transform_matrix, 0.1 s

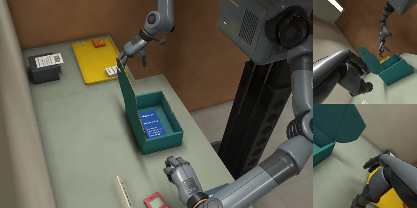R 428 -255 114, 0 0 -100, 100 -8 0, 85, tips 17 -4 124, 28 98 125, 6 98 124, -13 41 67. L 522 321 156, 5 -71 -71, -5 70 -71, 30, tips 17 -24 124, 26 -70 125, 6 -70 125, -13 -40 67. Base. Camera 837 774 979, -33 -63 -70, -91 42 5
right matrix: 0.075 0.997 0.004 0.428 0.997 -0.075 -0.004 -0.255 -0.003 0.004 -1.000 0.114; gripper: 0.085; thumb: 0.017 -0.004 0.124; index: 0.028 0.098 0.125; middle: 0.006 0.098 0.124; ring: -0.013 0.041 0.067
left matrix: -0.997 -0.052 0.053 0.522 -0.074 0.703 -0.707 0.321 -0.001 -0.709 -0.705 0.156; gripper: 0.030; thumb: 0.017 -0.024 0.124; index: 0.026 -0.070 0.125; middle: 0.006 -0.070 0.125; ring: -0.013 -0.040 0.067
base: 0.000 0.000 0.000

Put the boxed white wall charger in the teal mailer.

right matrix: 0.027 1.000 -0.001 0.440 1.000 -0.027 -0.003 -0.304 -0.003 -0.001 -1.000 0.109; gripper: 0.086; thumb: 0.017 -0.005 0.124
left matrix: -0.997 -0.052 0.053 0.522 -0.074 0.704 -0.706 0.320 0.000 -0.708 -0.706 0.156
